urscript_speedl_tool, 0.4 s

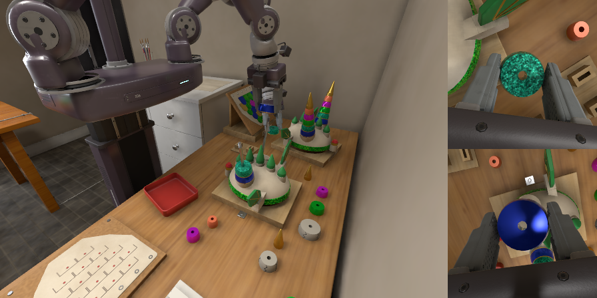R 129 214 608, 16 97 16, 79 -2 -62, 53. L 205 389 813, 10 88 -46, -98 0 -21, 47. Base. Camera 1251, -1 51 86, 100 3 0

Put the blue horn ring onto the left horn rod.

speedl(in_tool([0.024, 0.002, 0.051, 0.00, 0.00, 0.00]), a=5) # right
rq_move(138) # right
speedl(in_tool([0.000, 0.000, 0.000, 0.00, 0.00, 0.00]), a=5) # left
rq_move(155) # left
set_base([0.000, 0.000, 0.000])
